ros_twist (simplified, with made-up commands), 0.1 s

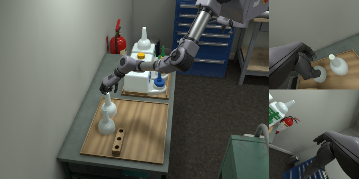R 309 -300 329, 56 -32 -77, 83 26 49, 96, tips 15 -12 123, 26 105 124, 5 106 125, -16 106 122, -40 102 103. L 336 652 229, 0 0 -100, -55 -84 0, 41, tips 15 -19 124, 23 -75 126, 5 -75 126, -11 -40 66, -27 -38 60. Base. Camera -683 1323 1234, 59 -50 -63, -65 -76 -1

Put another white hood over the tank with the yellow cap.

right_twist: {linear: {x: 0.000, y: 0.000, z: 0.000}, angular: {x: 0.00, y: 0.00, z: 0.00}}
right_gripper: {position: 0.096}
right_thumb: {thumb_x: 0.000, thumb_y: 0.000, thumb_z: 0.000}
right_index: {index_x: 0.000, index_y: 0.000, index_z: 0.000}
right_middle: {middle_x: 0.000, middle_y: 0.000, middle_z: 0.000}
right_ring: {ring_x: 0.000, ring_y: 0.000, ring_z: 0.000}
right_little: {little_x: 0.000, little_y: 0.000, little_z: 0.000}
left_twist: {linear: {x: -0.109, y: 0.180, z: -0.052}, angular: {x: 0.01, y: 0.08, z: 0.33}}
left_gripper: {position: 0.042}
left_thumb: {thumb_x: 0.000, thumb_y: 0.000, thumb_z: 0.000}
left_index: {index_x: 0.000, index_y: 0.000, index_z: 0.000}
left_middle: {middle_x: 0.000, middle_y: 0.000, middle_z: 0.000}
left_ring: {ring_x: 0.000, ring_y: 0.000, ring_z: 0.000}
left_little: {little_x: 0.000, little_y: 0.000, little_z: 0.000}
cmd_vel: {linear: {x: 0.000, y: 0.000}, angular: {z: 0.00}}
